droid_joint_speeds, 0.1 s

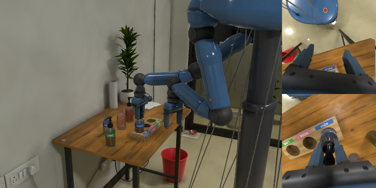R joints -49 45 43 0 -87 40, 474 232 884, 0 0 -100, -16 99 0, 30. L joints -7 -30 139 0 -109 1, 243 197 902, 0 0 -100, 10 99 0, 78. Torso joints 727. Base. Camera -689 1229 1500, 72 -62 -30, -65 -76 1

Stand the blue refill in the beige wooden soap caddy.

[0.00, -0.01, 0.01, 0.00, -0.01, 0.00, 0.47, 0.00, 0.00, 0.00, 0.00, 0.00, 0.00, 0.17, 0.000, 0.000, 0.000, 0.00]
